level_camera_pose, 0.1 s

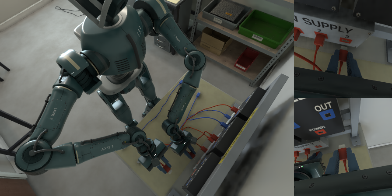R 15 741 69, 50 75 -43, -67 2 -74, 20. L 146 874 141, 50 75 -44, -67 1 -74, 20. Base. Camera 945, -7 88 47, 100 8 0
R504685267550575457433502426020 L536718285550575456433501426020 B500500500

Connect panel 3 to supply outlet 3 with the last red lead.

R505685267550575457433502426010 L537719285550575456433501426010
